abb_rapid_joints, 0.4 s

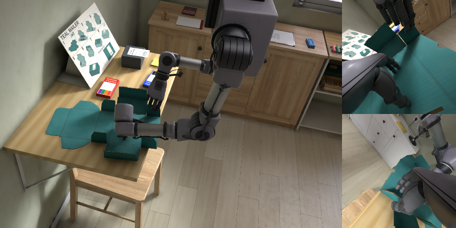R joints -22 2 118 -152 84 89, 275 -105 1052, 21 -18 -96, 5 98 -17, 33, tips 15 23 125, 23 71 126, 5 71 126, -11 40 66, -27 38 59. L joints 2 -6 81 -148 79 86, 392 26 997, 8 0 -100, -4 100 -1, 80, tips 14 1 125, 25 -96 125, 5 -92 125, -11 -41 64, -27 -38 58. Torso joints 739. Base. Camera 232 1193 2133, -2 -76 -66, -99 -6 10
T_ROB_R: MoveAbsJ [-22.4,1.6,118.3,-151.9,83.7,88.6], vmax, fine, tool0;
T_ROB_R: g_MoveTo 33.5;
T_ROB_R: Set_thumb [14.7,22.8,124.5];
T_ROB_R: Set_index [22.7,71.3,125.7];
T_ROB_R: Set_middle [5.0,71.1,125.6];
T_ROB_R: Set_ring [-11.3,40.2,65.9];
T_ROB_R: Set_little [-27.0,37.5,59.2];
T_ROB_L: MoveAbsJ [1.7,-5.7,81.5,-147.9,79.3,85.6], vmax, fine, tool0;
T_ROB_L: g_MoveTo 79.9;
T_ROB_L: Set_thumb [14.2,1.0,124.5];
T_ROB_L: Set_index [25.0,-96.2,125.0];
T_ROB_L: Set_middle [5.0,-91.7,125.1];
T_ROB_L: Set_ring [-11.4,-40.5,64.2];
T_ROB_L: Set_little [-27.2,-38.0,58.3];
Set_torso [738.6];
Set_base [0.0,0.0,0.0];

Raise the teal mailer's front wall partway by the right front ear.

T_ROB_R: MoveAbsJ [-22.8,0.9,115.8,-152.2,81.2,86.9], vmax, fine, tool0;
T_ROB_R: g_MoveTo 19.1;
T_ROB_R: Set_thumb [14.8,30.5,124.5];
T_ROB_R: Set_index [21.4,62.4,125.8];
T_ROB_R: Set_middle [5.0,63.4,125.6];
T_ROB_R: Set_ring [-11.4,39.9,65.5];
T_ROB_R: Set_little [-27.3,37.6,58.7];
T_ROB_L: MoveAbsJ [1.5,-5.5,80.4,-147.9,78.6,85.0], vmax, fine, tool0;
T_ROB_L: g_MoveTo 77.8;
T_ROB_L: Set_thumb [14.5,-0.4,124.8];
T_ROB_L: Set_index [25.1,-92.5,125.2];
T_ROB_L: Set_middle [5.0,-93.2,125.0];
T_ROB_L: Set_ring [-11.4,-40.6,63.7];
T_ROB_L: Set_little [-27.2,-38.0,58.0];
